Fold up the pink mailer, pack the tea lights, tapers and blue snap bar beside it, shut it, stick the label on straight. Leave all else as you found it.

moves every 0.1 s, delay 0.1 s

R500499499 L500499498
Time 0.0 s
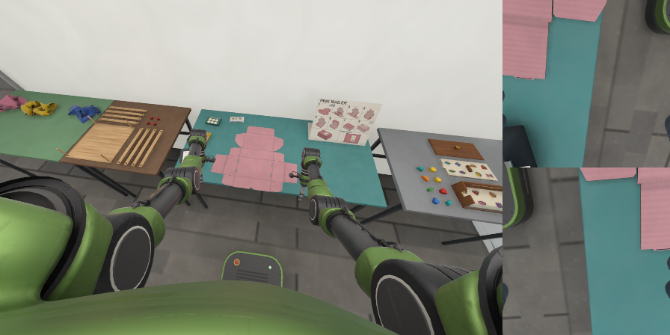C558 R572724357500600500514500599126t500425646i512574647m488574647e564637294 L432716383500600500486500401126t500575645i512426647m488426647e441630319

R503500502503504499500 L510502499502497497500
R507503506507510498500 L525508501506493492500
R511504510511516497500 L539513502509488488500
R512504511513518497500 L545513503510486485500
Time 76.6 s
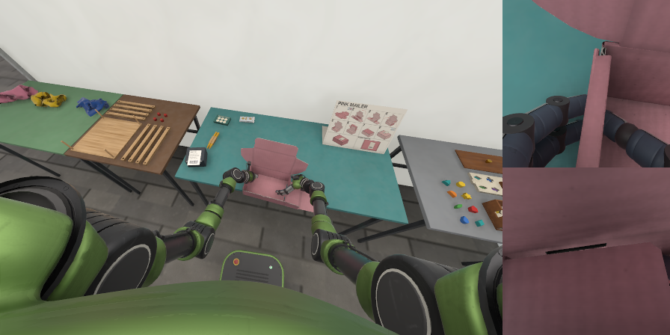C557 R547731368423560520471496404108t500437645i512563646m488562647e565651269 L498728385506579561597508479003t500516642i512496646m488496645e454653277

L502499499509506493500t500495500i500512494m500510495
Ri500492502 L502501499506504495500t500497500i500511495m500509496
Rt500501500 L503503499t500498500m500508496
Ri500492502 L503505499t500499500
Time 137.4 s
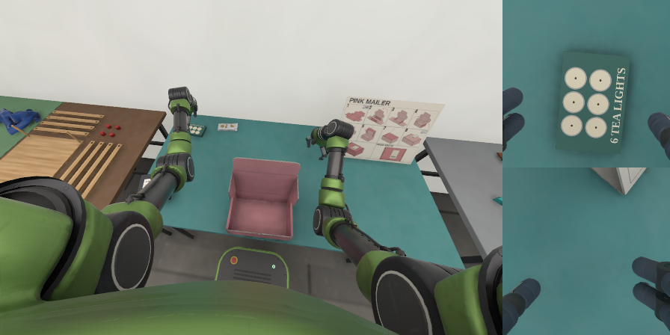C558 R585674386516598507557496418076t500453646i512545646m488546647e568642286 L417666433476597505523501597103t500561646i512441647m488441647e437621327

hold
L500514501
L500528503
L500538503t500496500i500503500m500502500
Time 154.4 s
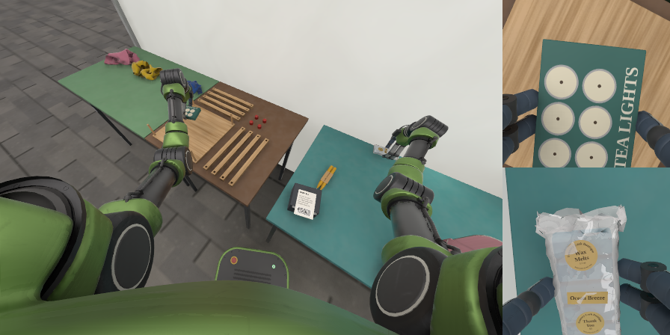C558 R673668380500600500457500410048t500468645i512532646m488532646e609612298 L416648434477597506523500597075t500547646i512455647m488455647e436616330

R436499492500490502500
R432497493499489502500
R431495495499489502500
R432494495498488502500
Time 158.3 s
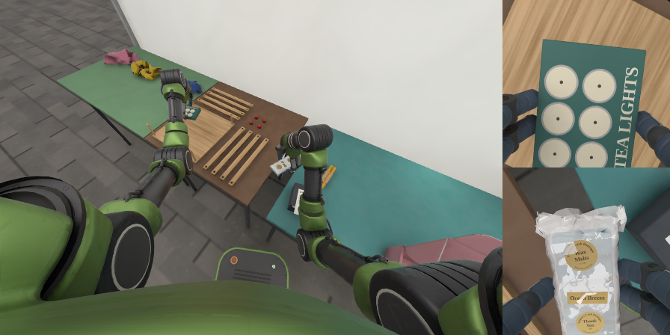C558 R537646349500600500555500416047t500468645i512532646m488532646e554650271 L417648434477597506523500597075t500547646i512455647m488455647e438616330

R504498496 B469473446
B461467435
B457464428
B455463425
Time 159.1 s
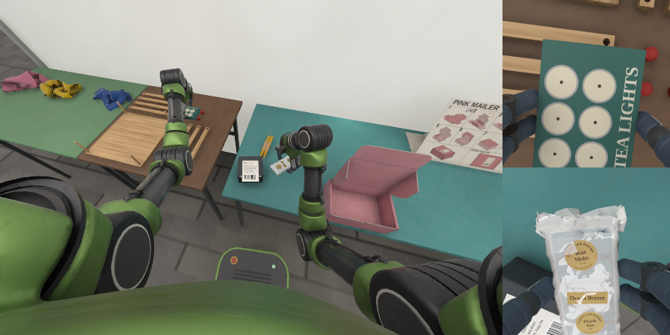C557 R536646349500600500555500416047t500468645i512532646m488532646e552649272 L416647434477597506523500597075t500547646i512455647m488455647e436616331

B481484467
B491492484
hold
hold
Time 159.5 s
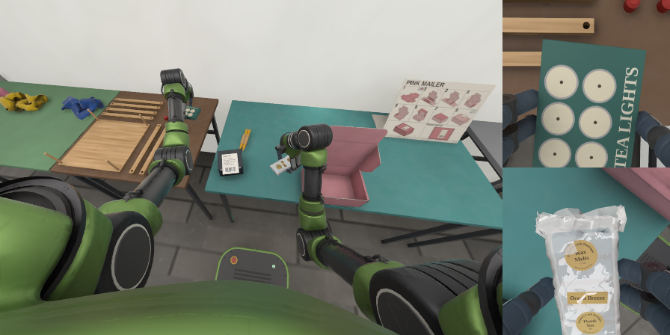C557 R536646350500600500555500416047t500468645i512532646m488532646e552650274 L416647435476597506523500597075t500547646i512455647m488455647e436616332

hold
hold
hold
hold
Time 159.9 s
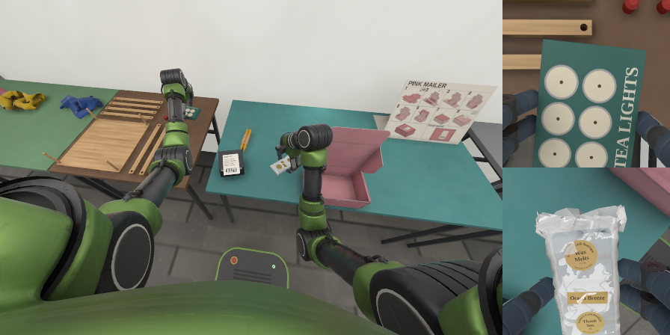C558 R537646349501600500555500416047t500468645i512532646m488532646e554649271 L417648434477597506523500597075t500547646i512455647m488455647e437616330

hold
hold
hold
hold
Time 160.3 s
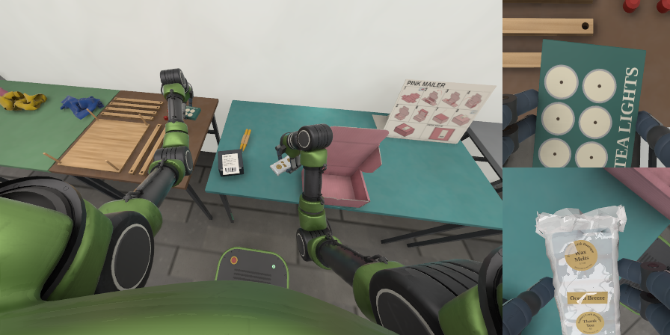C557 R537646349500600500555500416047t500468645i512532646m488532646e553649272 L416648434477597506523500597075t500547646i512455647m488455647e437616331

hold
R497495489500496507500 L523499500500504500500
R494491479499491513500 L545500502500508500500
R495487469499487517500 L564501502500511500500
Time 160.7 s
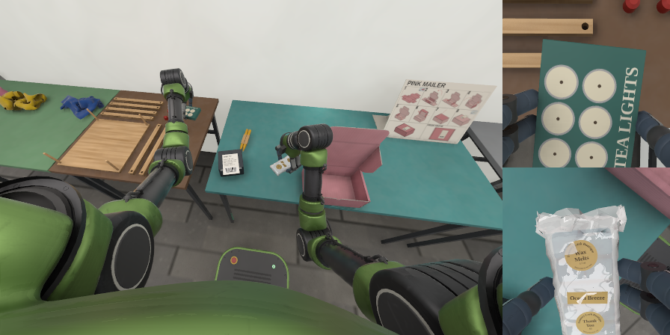C558 R537646349499600500556500417047t500468645i512532646m488532646e553650272 L418648434477597506524500597075t500547646i512455647m488455647e437616331

R501486464501485518500 L568500500500512500500
R511487458504485516500 L569501498500512500500
R521490455506486514500 L568501496500512500500
R534496455509490509500 L567501494500512500500
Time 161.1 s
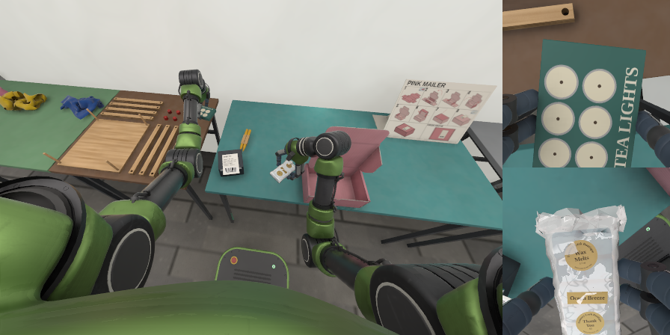C558 R535642338479598499567514427047t500468645i512532646m488532646e557652265 L439649435478597509537500593075t500547646i512455647m488455647e446618330

R544502459511496504500 L567501492500512500500
R552508468510505499500 L566502490500512500500
R555513478507512495500 L566501488500512500500
R553516488502517492500 L565501486500512500500
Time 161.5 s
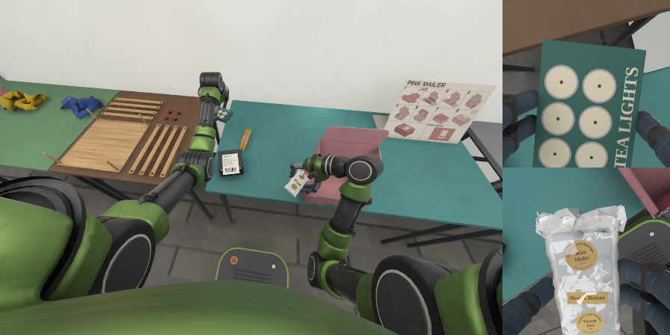C557 R548641324472595510570527434047t500468645i512532646m488532646e560655249 L462650433479597512550500587075t500547646i512455647m488455647e456620328

R549517495498520491500 L565502484500513499500
R545516500496522492500 L564502482500513499500
R541515502494522493500 L564502479500513499500
R538514502493522494500 L563501477500512500500
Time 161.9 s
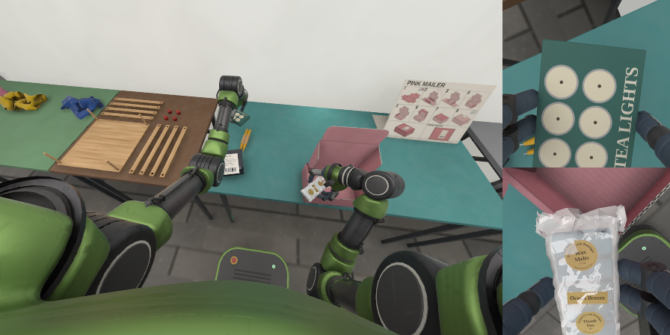C557 R566647321483597515557522421047t500468645i512532646m488532646e558656242 L485650428481597515562500578075t500547646i512455647m488455647e464621325

R535512503493522494500 L562501475500512500500
R532510505493523495500 L561501473500512500500
R530509506493523495500 L560501471500512500500
R528508508494522496500 L559502469500513500500
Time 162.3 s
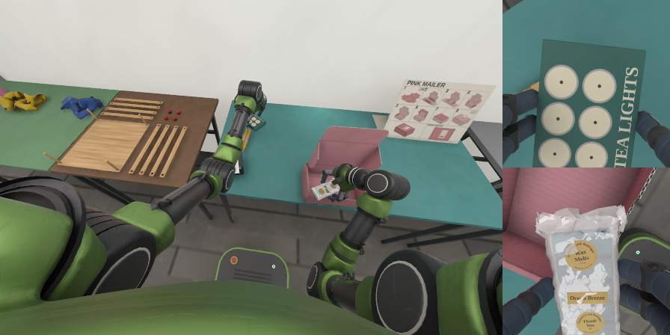C557 R578652322492599510535512407047t500468645i512532646m488532646e559655243 L506651420483597517573500569075t500547646i512455647m488455647e473623321

R526507509494522497500 L558502467500513500500
R525505510495523497500 L557501465500513499500
R523504511495523497500 L555501464500512499500
R519507515497519497500 L550501465500511499500
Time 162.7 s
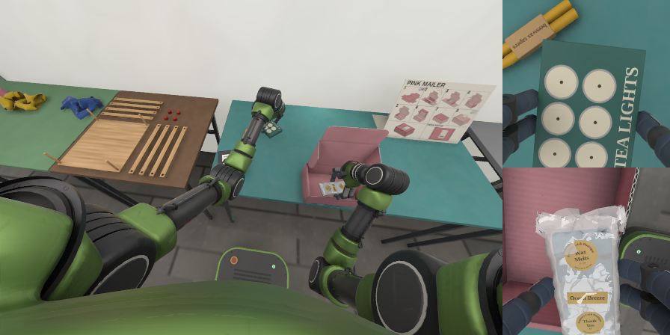C557 R588655325497600504509504401047t500468645i512532646m488532646e561655247 L526652409486597520582500557075t500547646i512455647m488455647e480625316

R515511519498515498500 L542501468500510500500
R510520522499509499500 L528500477500507500500
R505528522 L515499487
R502536518 L505499495
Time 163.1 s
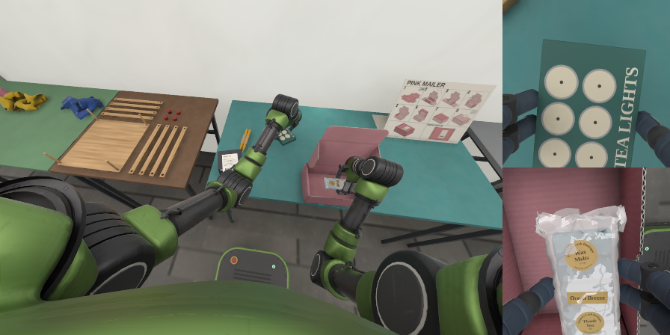C557 R594658332500600500489500401047t500468645i512532646m488532646e562655252 L542653398488597522589500546075t500547646i512455647m488455647e486626311

R500540512
R499540506
R499536503
R499528501
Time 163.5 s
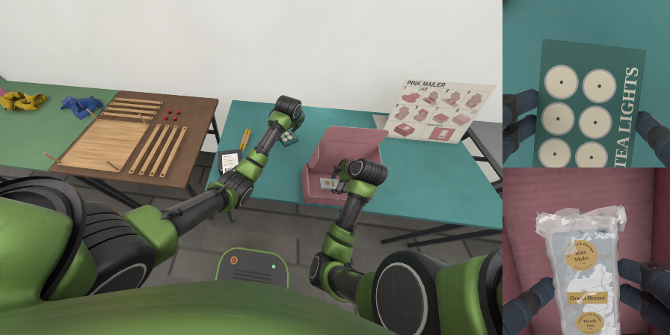C557 R595672337500600500489500401047t500468645i512532646m488532646e561655249 L544653397489597521589500546075t500547646i512455647m488455647e486626310

R499521500
R499513499
R499508499t500507499i500494499m500495500
Rt500502500i500498500m500498500
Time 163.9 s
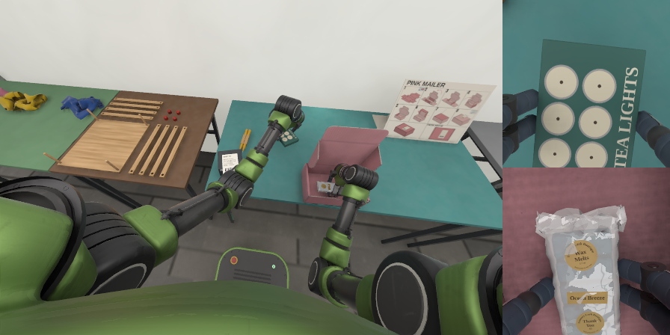C557 R595680337500600500489500401047t500468645i512532646m488532646e559655246 L543653397489597521589500546075t500547646i512455647m488455647e486626310

Rt500499500i500501500m500501500
Rt500498500i500502500m500502500
Rt500497500i500503500m500503500
Rt500496500i500504500m500504500
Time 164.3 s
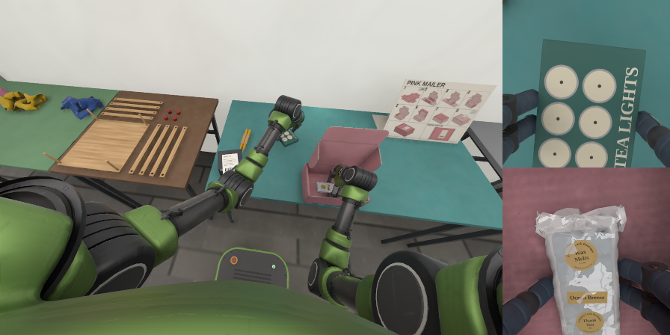C557 R595681337500600500489500401051t500466646i512534647m488534647e559655246 L543653397489597521589500546075t500547646i512455647m488455647e486626310

Rt500493500i500506500m500506500
Rt500495500
Rm500503500
hold
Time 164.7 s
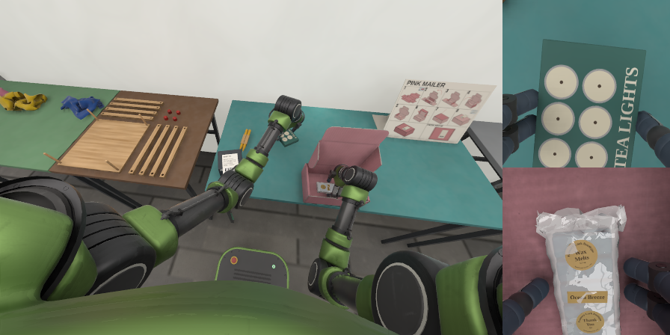C557 R595681337500600500489500401063t500460646i512539647m488539647e559655246 L543653397489597521589500546075t500547646i512455647m488455647e486626310

Rt500499500
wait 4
R498499500
R497499500
hold
hold
hold
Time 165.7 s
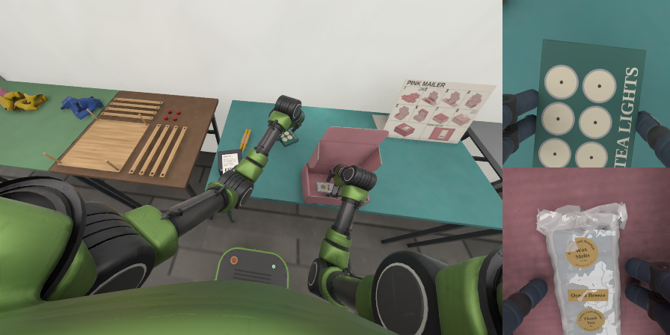C557 R595681338500600500489500401064t500459646i512540646m488539647e559655246 L543653397489597521589500546075t500547646i512455647m488455647e486626310

R499486498 L492500478498499503500
R499471497 L486501457497498506500
R499455495 L482501439495497508500
R499448492 L482499434496496508500
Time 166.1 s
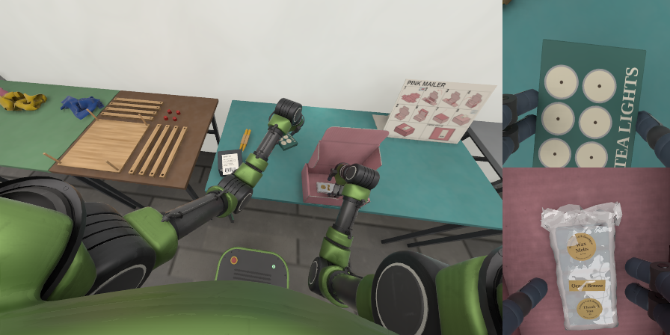C558 R594676337500600500489500401064t500459646i512540646m488539647e560655246 L541653389485597519588505547075t500547646i512455647m488455647e486629307

R498448485 L484497433495496506500
R500451478500501500500 L487496433496497505500
R509457470501504499500 L489495433496498503500
R521463466503507499500 L492494432496500502500
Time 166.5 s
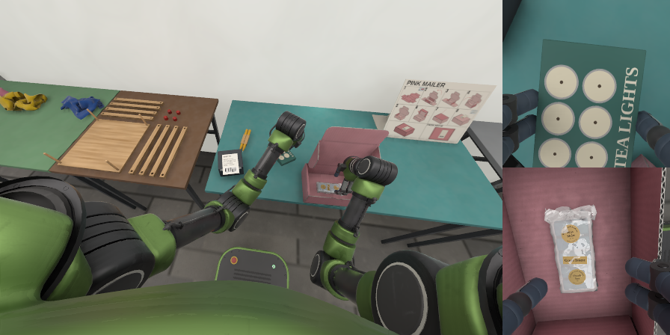C557 R595659332500600501488501401064t500459646i512540646m488540647e562655251 L536652367478596514586513549075t500547646i512455647m488455647e483638296

R534472463502511498500 L495493432496502500500
R543481462501514498500 L500492432496504499500
R549492461499517499500 L507492434496507498500
R551500461498519500500 L516492436497511496500
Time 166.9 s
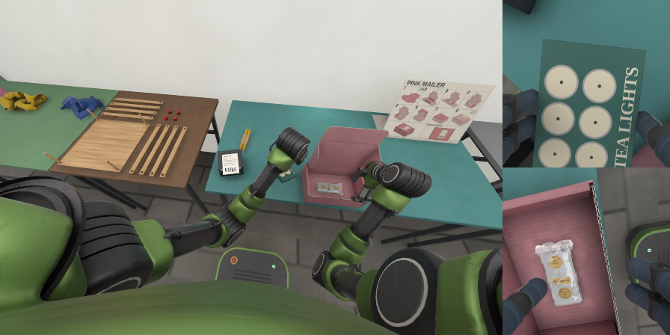C557 R606650320502600504475504403064t500459646i512540646m488540647e564655251 L534650345478597511587514547075t500547646i512455647m488455647e480645285

R551510462497521501500 L528494443498515495500
R549515465497520501500 L539496451499518494500
R538515473498517501500 L550499465499520494500
R526512482499512501500 L558501476500520494500
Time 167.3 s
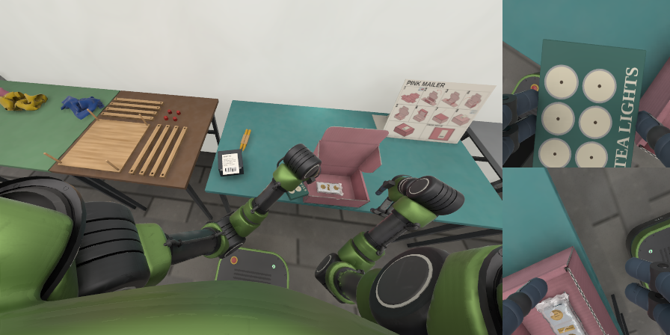C557 R624653308501600501453501412064t500459646i512540646m488540647e567655249 L544649326486598513595510530075t500547646i512455647m488455647e480647278

R513506491 L562504488501519494500
R505503496 L564506496502518495500
L564508504503517495500
L564509509504515496500
